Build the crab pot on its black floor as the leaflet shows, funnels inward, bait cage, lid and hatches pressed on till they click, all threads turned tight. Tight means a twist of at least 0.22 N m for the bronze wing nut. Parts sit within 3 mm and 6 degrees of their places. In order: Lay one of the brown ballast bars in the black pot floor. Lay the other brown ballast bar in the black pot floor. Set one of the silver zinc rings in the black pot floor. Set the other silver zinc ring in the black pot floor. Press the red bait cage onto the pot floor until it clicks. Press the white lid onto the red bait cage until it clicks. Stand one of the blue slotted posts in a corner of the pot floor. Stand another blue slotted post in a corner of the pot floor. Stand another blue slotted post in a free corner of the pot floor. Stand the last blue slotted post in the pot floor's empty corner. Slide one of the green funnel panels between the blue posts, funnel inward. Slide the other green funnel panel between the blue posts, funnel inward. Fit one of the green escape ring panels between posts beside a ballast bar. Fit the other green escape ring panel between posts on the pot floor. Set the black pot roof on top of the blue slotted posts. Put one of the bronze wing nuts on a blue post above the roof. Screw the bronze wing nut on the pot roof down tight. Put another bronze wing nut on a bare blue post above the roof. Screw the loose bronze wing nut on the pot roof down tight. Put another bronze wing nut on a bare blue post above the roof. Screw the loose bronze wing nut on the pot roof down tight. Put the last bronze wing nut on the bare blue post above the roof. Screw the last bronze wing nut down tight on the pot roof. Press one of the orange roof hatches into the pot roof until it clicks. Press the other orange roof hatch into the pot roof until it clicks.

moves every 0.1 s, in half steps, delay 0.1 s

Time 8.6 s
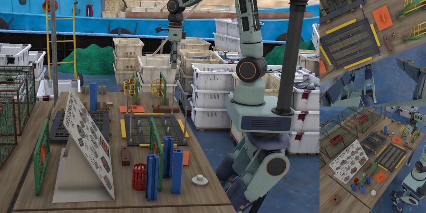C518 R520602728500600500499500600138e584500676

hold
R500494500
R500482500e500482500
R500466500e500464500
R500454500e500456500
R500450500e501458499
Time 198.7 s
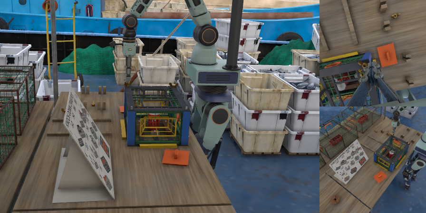C518 R467623737500600500483500599000e522486754

R509502439501492499500
R481502442500492497500
R454500461499492499500
R442500488500492500500
R439500516499492501500
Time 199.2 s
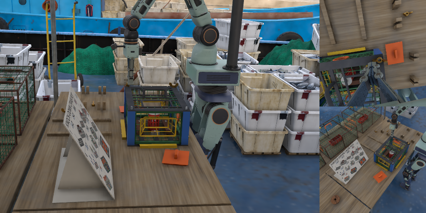C518 R468623724501600501476500597000e521488749

R458500543499492501500
R484500560500492500500
R513500558500492500500
R540500545500492500500
R557500519501492501500
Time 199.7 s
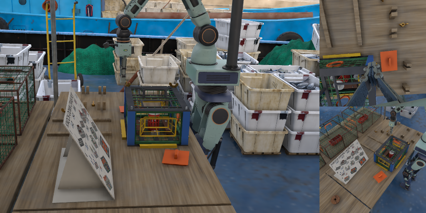C518 R460623734501600500468500595000e517489753

R562500491501492499500
R548500463500492500500
R522502443500492500500
R494502438501490499500
R464500451501492499500
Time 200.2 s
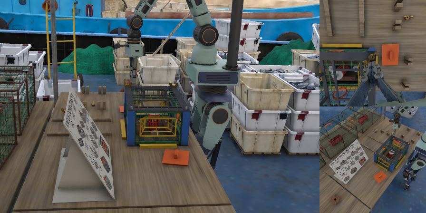C518 R472623730500600500461500592000e524485753

R445500476499492499500
R438500503497492500500
R451502533499492501500
R472500554499492501500
R501500559499492501500
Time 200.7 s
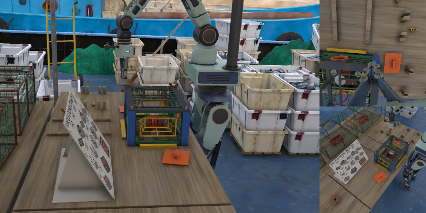C518 R460623727501600501454500589000e515490751

R530500555501492501500
R551500531501492501500
R562500502501492499500
R555500473501492499500
R534502449501492499500
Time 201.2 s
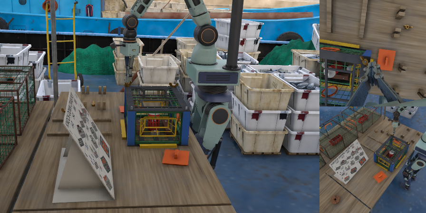C518 R469623736500600500447500585000e523486755

R507502439500492500500
R475500445500492500500
R452500464499492499500
R438500489499492499500
R445502522500492500500
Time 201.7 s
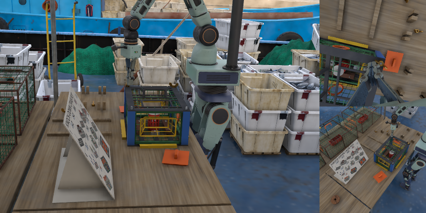C518 R465623724501600501441500581000e517489751

R462500547499492501500
R488500558499492501500
R519500558500492500500
R540500542500492500500
R548500522501494501500
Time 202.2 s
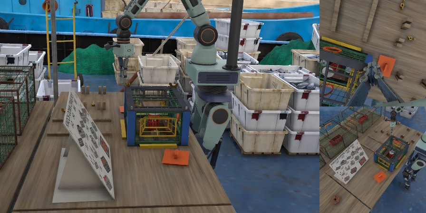C518 R460624734501600500435500576000e516489756

R544500504501494501500
R532500493
R520496491
R510486493
R499480490499498499536
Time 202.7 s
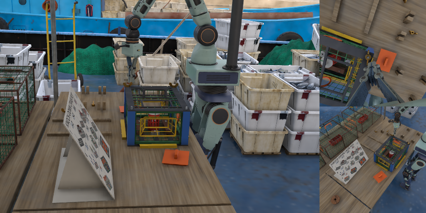C518 R470623736500600501432499574000e523486757

R486484483
R477492478501500499500
R476498473
R484500479
R493500490
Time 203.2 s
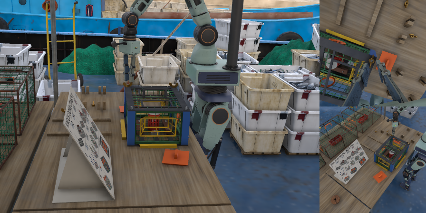C518 R466620732501600501432500573033e522486756

hold
hold
R500504500499508501500
R500508500500514500500
R500514500500518500500
